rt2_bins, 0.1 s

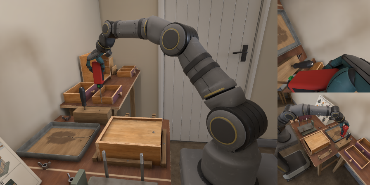R 550 -375 291, 2 -38 -93, 100 2 1, 36, tips 13 13 105, 18 61 105, 4 62 106. Base. Camera 228 387 479, 15 -92 -36, -99 -15 -4

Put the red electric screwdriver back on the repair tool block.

0 130 127 126 128 128 127 188 128 128 128 128 128 128 128 128 128 128 128 128
